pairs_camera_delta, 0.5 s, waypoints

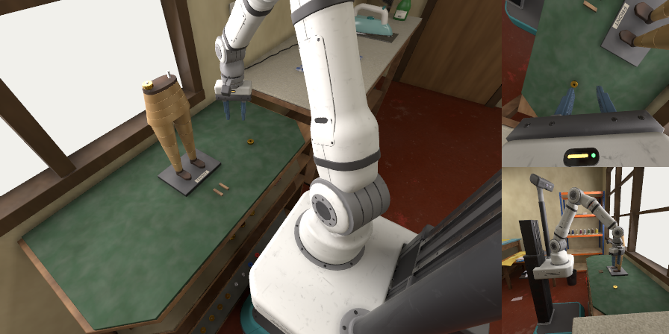R -52 -176 835, 2 68 74, -100 -4 6, 42. Base. Camera 1443, -2 -66 -75

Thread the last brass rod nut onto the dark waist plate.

position x=+49 y=+52 z=+111 rotation rx=+0.5 ry=-22.7 rz=-25.3
